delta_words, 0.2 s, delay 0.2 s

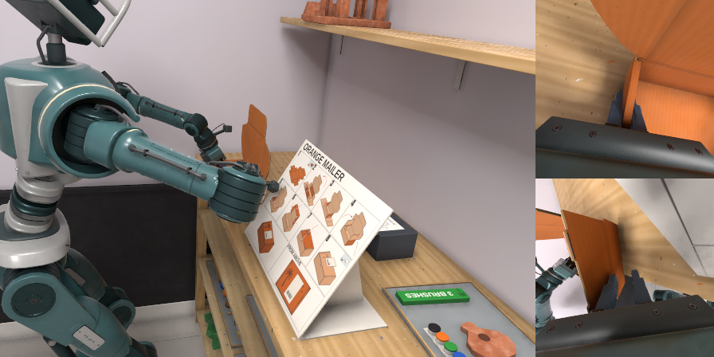R -49 528 1138, -12 67 73, 30 72 -62, 25. L -93 563 1437, 53 83 16, 30 0 -95, 9. Base. Camera 1408, 3 37 93, 100 -8 0

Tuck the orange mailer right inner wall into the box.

R left 12 up 21 away 51 tipaway 9 ccw 2 tipleft 5 open 23 L left 1 down 10 away 2 tipaway 0 close 9 B500500500
